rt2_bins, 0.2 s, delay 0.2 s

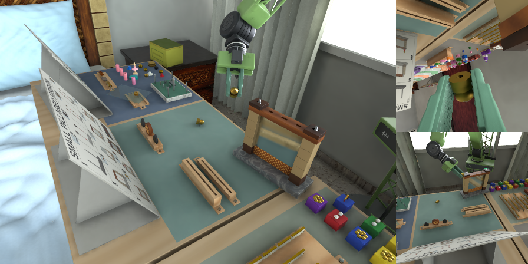R 807 21 229, 11 82 -56, -99 13 -1, 23. Base. Camera 957 686 585, -6 -80 -59, -100 4 4

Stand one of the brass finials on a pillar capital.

0 107 130 131 167 128 148 255 128 128 128
